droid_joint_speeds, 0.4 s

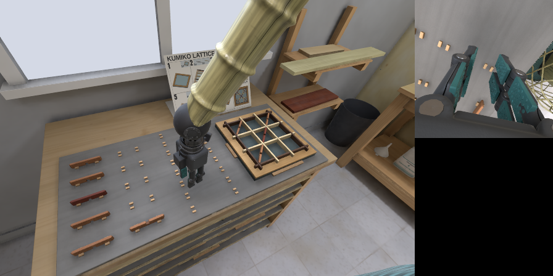R joints 143 3 25 127 -43 -27 145, 554 -49 93, 0 -1 -100, -100 -7 0, 30. Torso joints 651. Base. Camera 268 131 621, 54 -43 -72, -55 -83 8

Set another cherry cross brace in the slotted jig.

[0.03, -0.46, 0.33, -0.15, 0.40, 0.02, 0.47, 0.73, -0.001, 0.000, 0.000, 0.000]
